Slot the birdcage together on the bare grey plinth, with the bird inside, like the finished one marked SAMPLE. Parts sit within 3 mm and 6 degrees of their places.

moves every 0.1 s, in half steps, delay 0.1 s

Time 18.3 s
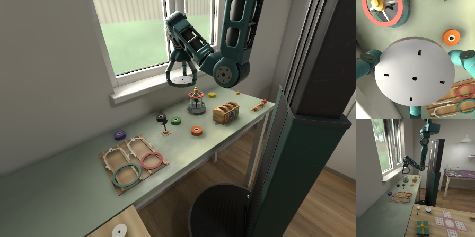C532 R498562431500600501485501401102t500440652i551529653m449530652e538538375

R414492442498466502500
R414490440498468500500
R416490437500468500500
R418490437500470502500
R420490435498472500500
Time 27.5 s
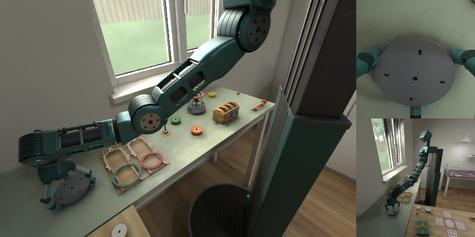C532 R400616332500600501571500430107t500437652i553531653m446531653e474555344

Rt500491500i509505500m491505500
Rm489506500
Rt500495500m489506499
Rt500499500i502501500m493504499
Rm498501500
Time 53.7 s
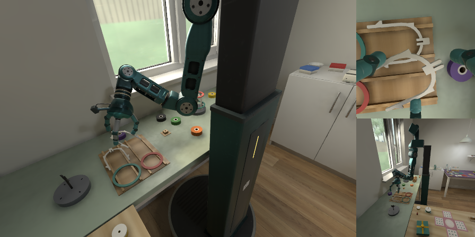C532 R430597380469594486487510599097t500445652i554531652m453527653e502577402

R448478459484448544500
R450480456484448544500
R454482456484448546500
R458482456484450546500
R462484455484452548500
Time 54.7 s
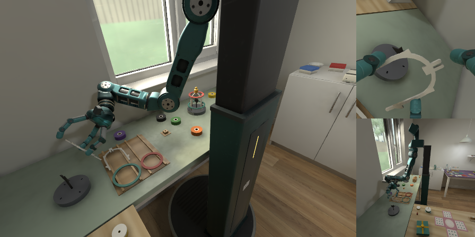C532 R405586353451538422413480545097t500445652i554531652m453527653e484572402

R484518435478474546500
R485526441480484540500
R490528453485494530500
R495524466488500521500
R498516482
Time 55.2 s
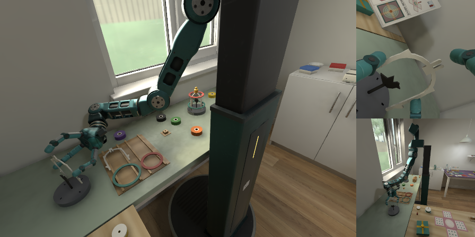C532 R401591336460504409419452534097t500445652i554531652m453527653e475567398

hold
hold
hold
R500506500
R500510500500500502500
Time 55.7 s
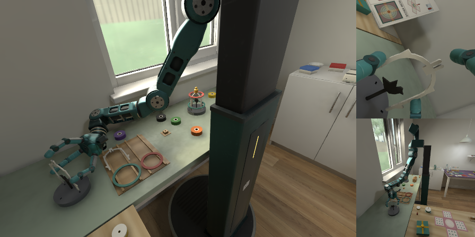C532 R401592334459500409421450535097t500445652i554531652m453527653e474567398

R500506500
hold
hold
R500502500
R500504500500502500500
R500504500
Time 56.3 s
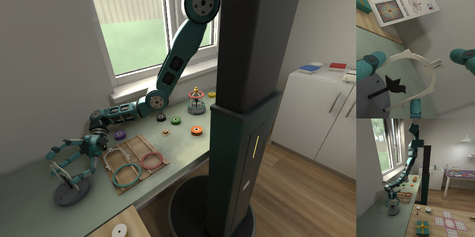C532 R401594334459499409422449535097t500445652i554531652m453527653e474567398

hold
R500502500
R500504500
R500504500
R500504500
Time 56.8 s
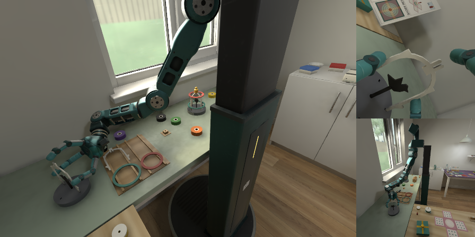C532 R401595334458499409422449536097t500445652i554531652m453527653e474567397

hold
hold
R500498500
R500494500
R500494502
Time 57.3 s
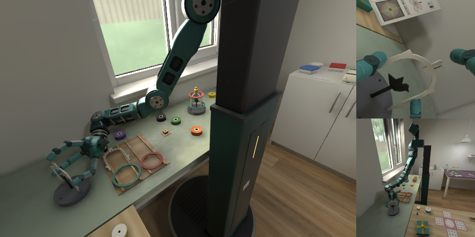C532 R401595334458499409422449536097t500446652i554531652m452527653e474567397

R500496502498498500500
hold
R498500500
R500504500
R500504500
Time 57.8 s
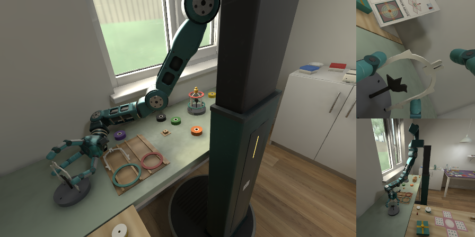C532 R401594334459499409422449536097t500446652i554531652m453527653e473567398

R500504500
R500504500
hold
hold
hold
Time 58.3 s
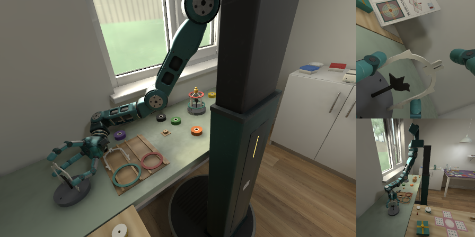C532 R401596334459499409422449536097t500446652i554531652m453527653e473566398

R500504500
R500508500
R500510500
R500510500
hold
hold
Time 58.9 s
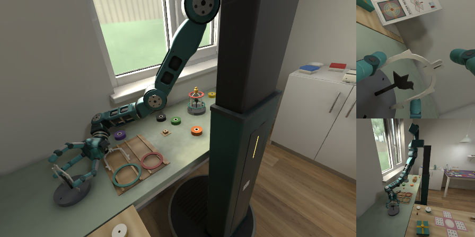C532 R401597334459499409422449536097t500446652i554531652m453527653e472566397

Rt500499500m516491498
Rm506497500
Rm499500500
Rt500502500i501501500m497502500
Rt500501500i502501500m497502500
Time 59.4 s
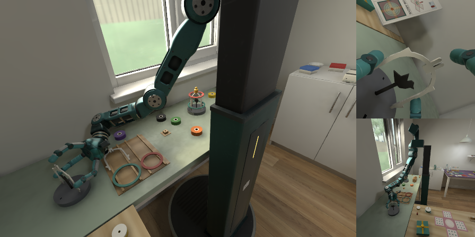C532 R400598334459499409422449536099t500442652i554531652m453527653e472566398

Rt500499500i503502500m497502500
Rt500495500i504503500m495503500
R500498504t500494500i502501500m495503500
R505488512t500496500i499500500m497502500
R508476521t500499500i497499500
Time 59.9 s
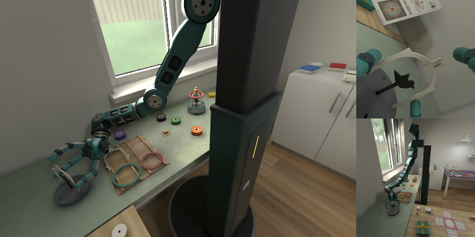C532 R401597335459499409421449536110t500438652i557533652m447531653e472566398

R508458519i497498500
R505446510
R502464502
R500488500
hold
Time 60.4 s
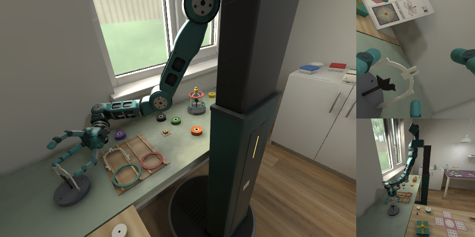C532 R402588338459499409422449536108t500437652i554531652m446531653e477569399

hold
R499496506507502489500
R497494512518506478500
R498494520527510469500
R498498524535514461500
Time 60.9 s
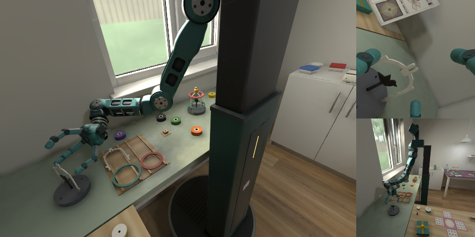C532 R402587340457512411417455534108t500437652i554531652m446531653e478569399

R498504526538522458500
R498510524540528458500
R500514522540534458500
R502516518538538458500
R506520518535544461500
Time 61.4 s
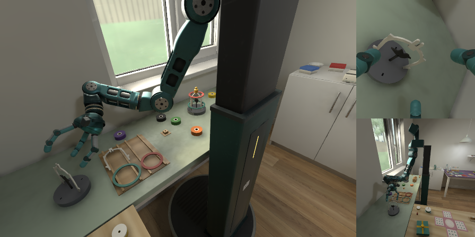C532 R401591347452559436413476543108t500437652i554531652m446531653e478569398

R508522517533548463500
R514524519529550463500
R518522520525554466500
R523518528517562464500
R525516536507568463500
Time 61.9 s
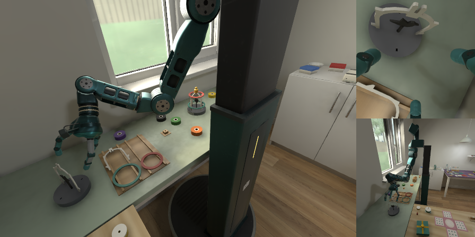C532 R405598354458588478436488576108t500437652i554531652m446531653e478569393

R534512545499568462500
R541508554495568462500
R543508554495570464500
R542514546499568466500
R533520535499562472500
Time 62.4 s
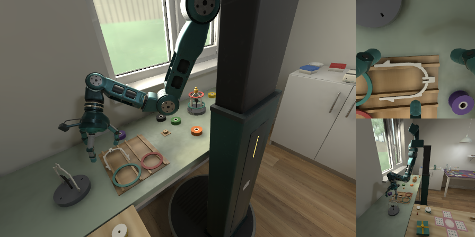C532 R416601367484599496495503600108t500437652i554531652m446531653e483572395

R522524522500556478500
R515524513501544484500
R509520507501532490500
R506512503500516496500
hold
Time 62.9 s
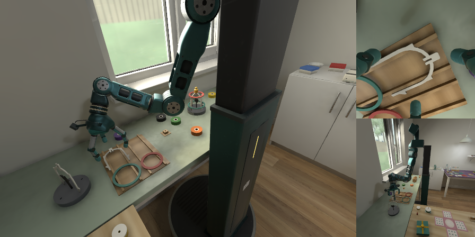C532 R421607372500600500537500593108t500437652i554531652m446531653e488574397

R500500500500500500500
hold
R498502500
R500518500502500502500
R502534500
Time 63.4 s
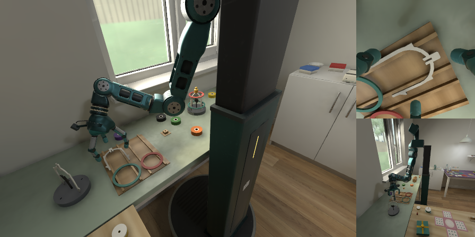C532 R421608372500600500537500593108t500437652i554531652m446531653e489574397

R504536500
R502530500
R500518500500500500500
hold
hold
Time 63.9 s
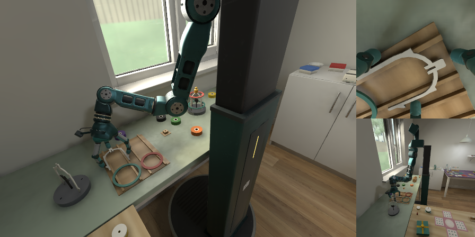C532 R422615372500600500537500593108t500437652i554531652m446531653e492575397

R500500500
Rt500507500m509495500
Rm514492500
hold
Rt500504500m511494499
Rt500508500m515491498
Rt500513499m518490497
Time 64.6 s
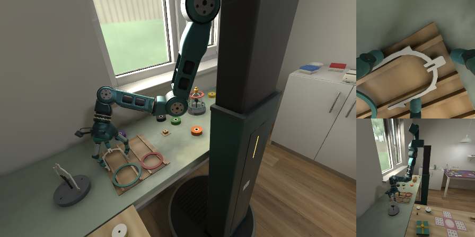C532 R422615372500600500537500593099t500441652i554531652m454526653e492575397

Rt500517498m518489497
Rt500521498m518489497
Rt500523497
hold
hold
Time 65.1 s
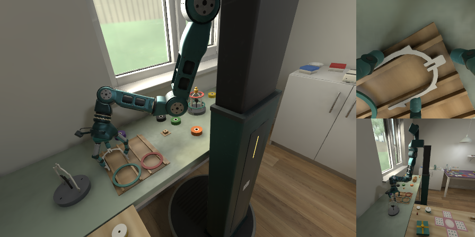C532 R422615372500600500537500593097t500442652i554531652m455526653e492575397

R500480500
R500460500
R500458500
R500468500
R500482500
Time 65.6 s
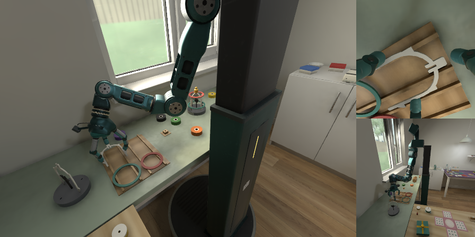C532 R422609372499600500537500593097t500444652i554531652m454527653e490574397

hold
hold
hold
R501484492505502510500
R502468480510502521500
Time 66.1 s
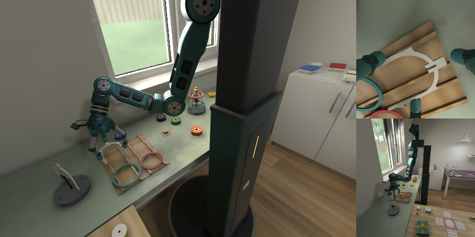C532 R422606372499600501537500593097t500444652i554531652m454527653e489574397

R506454459515502535500
R509444441518502545500
R507438423519498552500
R504438415519494556500
R500446416519492554500
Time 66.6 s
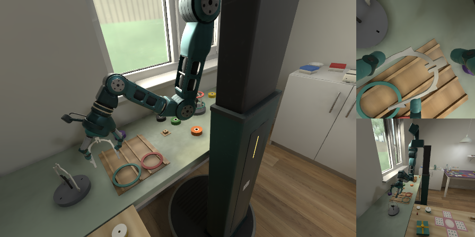C532 R422591357461591516538500593097t500444652i554531652m454527653e498576391

R495454420523490554500
R488468431529490552500
R481480442535492549500
R474494454540492544500
R469506465546492542500
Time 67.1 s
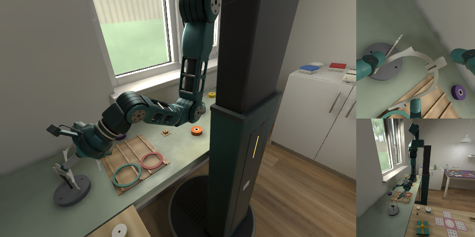C532 R417581338423555532532490594097t500444652i554531652m454527653e504576385

R466518479550494538500
R465524489549496534500
R470528497545496528500
R476528500540494520500
R482524504532496515500
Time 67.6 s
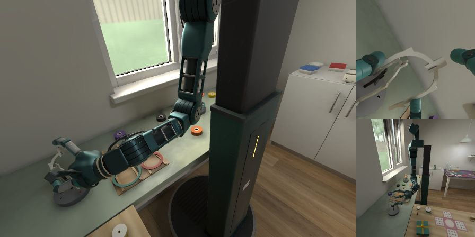C532 R408586334410511542535459584097t500444652i554531652m454527653e503575380

R488518503521496510500
R496510502513498505500
R500504502
hold
hold
R484506495498500498500
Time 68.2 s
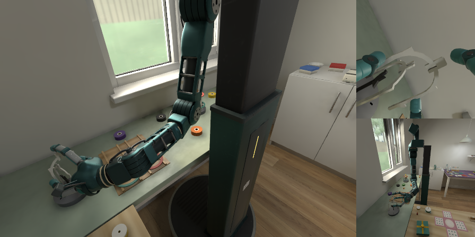C532 R406588334409499541536450578097t500444652i554531652m454527653e502575379

R471512493
R479516494498500498500
R492518497
R498520500
R500520500
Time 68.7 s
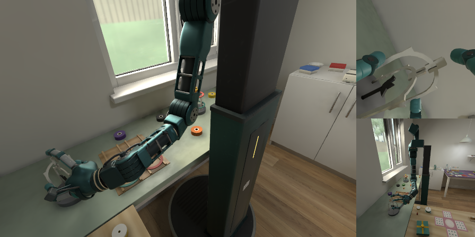C532 R402592333409500541536450579097t500444652i554531652m454527653e499573376

R502514500
hold
hold
R500500500
hold
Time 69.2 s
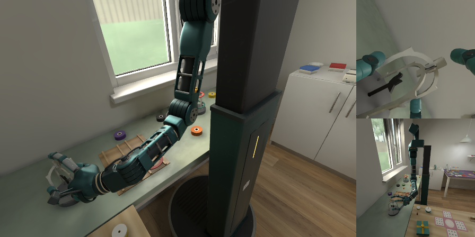C532 R402595333409500541536451579097t500444652i554531652m454527653e499573376

hold
R500500502
R500502502
R500504502
R500506500
R500506498
R498502496
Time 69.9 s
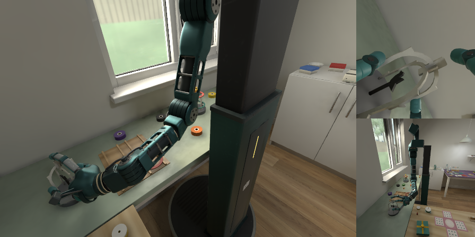C532 R402596334409501541536451579097t500444652i554531652m454527653e499573376

R497500494
R497500494502500500500
R497500494
hold
hold
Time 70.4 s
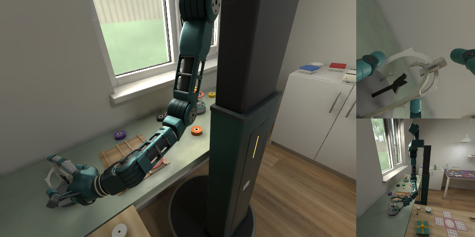C532 R401596332409500541536450579097t500444652i554531652m454527653e498572374

hold
R502500502498500502500
hold
hold
R500502500
hold
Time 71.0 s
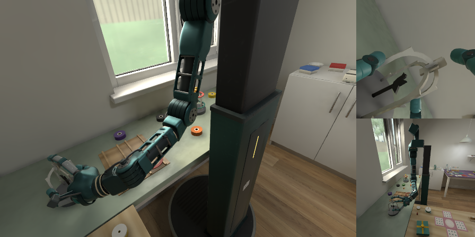C532 R402596332409500541536451579097t500444652i554531652m454527653e498572375

R500502500
R500504500
R500504500
hold
hold
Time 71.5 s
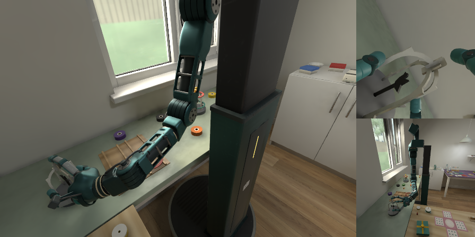C532 R402597332409500541536451579097t500444652i554531652m454527653e498572374

R500504500
R500508500
R500510500
R500510500
hold
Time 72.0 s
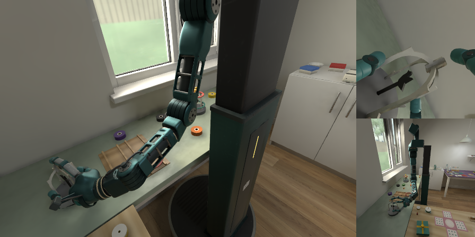C532 R402599332409500541536451579097t500444652i554531652m454527653e498572374

hold
Rt500500501m505497500
Rt500500501m502499500
Rt500500499m499500500
R500502500t500500499i501501500
Rt500499499i502501500m499501500
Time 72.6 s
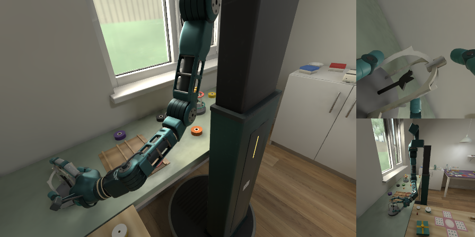C532 R402599332409499541536451579100t500442652i554531652m453527653e498572374

Rt500498500i503502500m498501500
Rt500495501i504502500m495503500
R502498500t500495501i502501500m494504500
R512488495t500497501i499500500
R521476490i498499500m498501499
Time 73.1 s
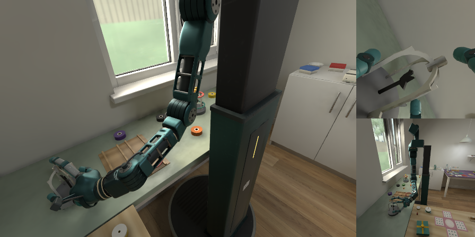C532 R402599332409500541536451579110t500437652i558533652m447531653e498572374

R517458492t500501500i497498500
R510448497
R504462500i498499500
hold
R500498500
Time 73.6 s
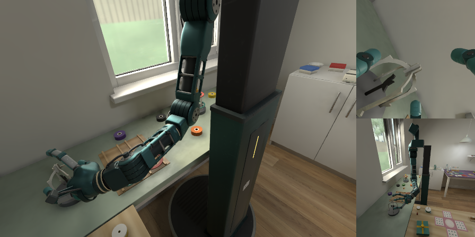C532 R405589331409500541536451579108t500438652i555532652m446531652e501573376

hold
R500500498498500500500t500498500i502501500m498501500
R504496498489502495500
R508490497479506488500t500498500m498501500
R514492497468510481500
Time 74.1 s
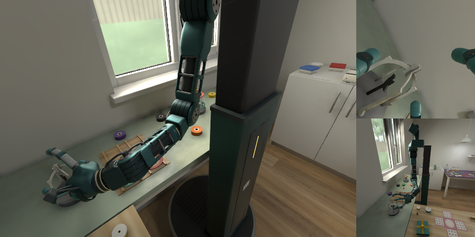C532 R406589330410505542536454581111t500436652i556532652m445532652e501573375

R520494496459512474500
R528500497455514468500
R534506503453514464500
R541512508454512460500
R543516514458512458500
